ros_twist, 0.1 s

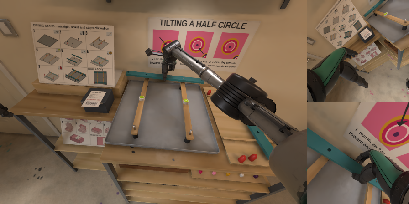R 734 -266 90, -1 0 -100, 94 -34 -1, 34, tips 15 22 124, 24 71 125, 7 71 125, -10 43 56, -22 41 51. L 398 323 218, 0 -1 -100, -93 37 0, 96, tips 15 12 123, 21 -106 124, 4 -106 125, -13 -107 122, -28 -104 102. Base. Head -15 38. Camera 122 -22 490, 70 -21 -68, -26 -97 2

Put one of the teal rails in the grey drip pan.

right_twist: {linear: {x: 0.002, y: -0.005, z: -0.023}, angular: {x: 0.00, y: 0.00, z: 0.00}}
right_gripper: {position: 0.019}
right_thumb: {thumb_x: 0.000, thumb_y: 0.000, thumb_z: 0.000}
right_index: {index_x: 0.000, index_y: 0.000, index_z: 0.000}
right_middle: {middle_x: 0.000, middle_y: 0.000, middle_z: 0.000}
right_ring: {ring_x: 0.000, ring_y: 0.000, ring_z: 0.000}
right_little: {little_x: 0.000, little_y: 0.000, little_z: 0.000}
left_twist: {linear: {x: 0.000, y: 0.000, z: 0.000}, angular: {x: 0.00, y: 0.00, z: 0.00}}
left_gripper: {position: 0.096}
left_thumb: {thumb_x: 0.000, thumb_y: 0.000, thumb_z: 0.000}
left_index: {index_x: 0.000, index_y: 0.000, index_z: 0.000}
left_middle: {middle_x: 0.000, middle_y: 0.000, middle_z: 0.000}
left_ring: {ring_x: 0.000, ring_y: 0.000, ring_z: 0.000}
left_little: {little_x: 0.000, little_y: 0.000, little_z: 0.000}
cmd_vel: {linear: {x: 0.000, y: 0.000}, angular: {z: 0.00}}
head: {pan: 0.00, tilt: 0.00}
